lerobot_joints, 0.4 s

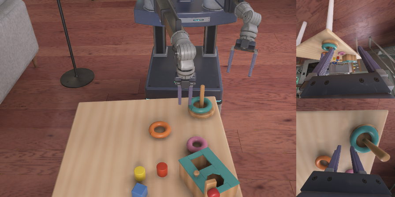R joints -14 143 205 0 -90 14, 776 14 66, 0 0 -100, 0 100 0, 30. L joints 16 12 42 27 -57 -43, 637 244 127, 63 -22 -74, 32 95 0, 80. Torso joints 315. Camera 1775 18 877, -78 -12 -62, -11 99 -6
{"right_j1.pos": -14.2, "right_j2.pos": 142.7, "right_j3.pos": 204.9, "right_j4.pos": -0.1, "right_j5.pos": -89.7, "right_j6.pos": 14.1, "right_grip.pos": 37, "left_j1.pos": 16.0, "left_j2.pos": 11.5, "left_j3.pos": 42.2, "left_j4.pos": 27.2, "left_j5.pos": -56.6, "left_j6.pos": -43.0, "left_grip.pos": 100, "t1.pos": 315.1}

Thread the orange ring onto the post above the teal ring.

{"right_j1.pos": -7.3, "right_j2.pos": 171.5, "right_j3.pos": 232.3, "right_j4.pos": -0.2, "right_j5.pos": -89.7, "right_j6.pos": 7.3, "right_grip.pos": 44, "left_j1.pos": 15.9, "left_j2.pos": 11.5, "left_j3.pos": 42.2, "left_j4.pos": 27.2, "left_j5.pos": -56.6, "left_j6.pos": -43.0, "left_grip.pos": 100, "t1.pos": 315.1}
